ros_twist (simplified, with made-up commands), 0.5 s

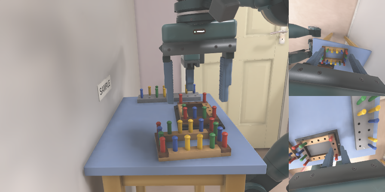R 367 -171 818, 1 1 -100, 0 -100 -1, 22. L 399 168 891, 0 0 -100, 100 0 0, 80. Base. Camera 456 524 1001, 9 -95 -29, -99 -7 -7

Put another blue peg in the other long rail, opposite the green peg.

right_twist: {linear: {x: -0.055, y: -0.214, z: 0.001}, angular: {x: 0.00, y: 0.00, z: 0.00}}
right_gripper: {position: 0.022}
left_twist: {linear: {x: 0.000, y: 0.000, z: 0.000}, angular: {x: 0.00, y: 0.00, z: 0.00}}
left_gripper: {position: 0.080}
cmd_vel: {linear: {x: 0.000, y: 0.000}, angular: {z: 0.000}}
